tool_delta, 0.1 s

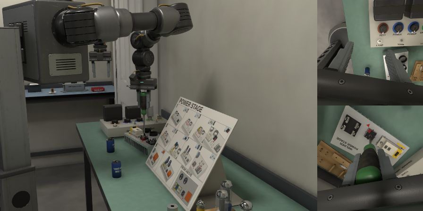R -68 289 1474, 0 100 0, -96 0 27, 29. L -295 180 1729, 0 100 0, 100 0 8, 60. Base. Camera 490, 0 19 98, 100 1 0

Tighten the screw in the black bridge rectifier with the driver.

R500500503500500510472 L501500499 B500500500
